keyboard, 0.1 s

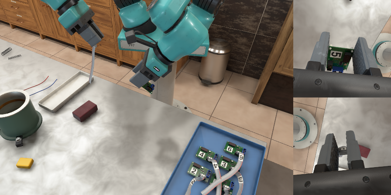R -154 322 601, 58 80 -14, -14 -7 -99, 16. L -28 401 518, -65 75 7, 13 1 99, 39. Camera 1395, -1 68 73, 100 1 0

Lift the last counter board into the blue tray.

R> d27 s4 l1 x9 L> d1 r8 s4 i8 q7 j2 x13
